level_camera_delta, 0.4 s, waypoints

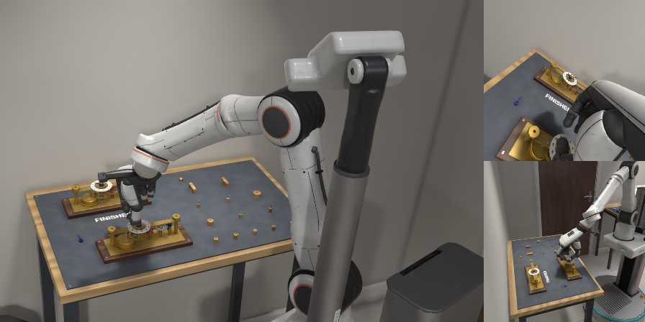R -213 976 1402, 1 100 -1, -39 1 92, 9, tips 24 45 155, 25 89 157, 9 61 105, -14 58 94, -31 56 84. Base. Camera 1067, 4 49 87, 100 -8 0

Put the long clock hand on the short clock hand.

R452499500499445501501t500500500i500500500m500500500r500500499l501499500 B500500500
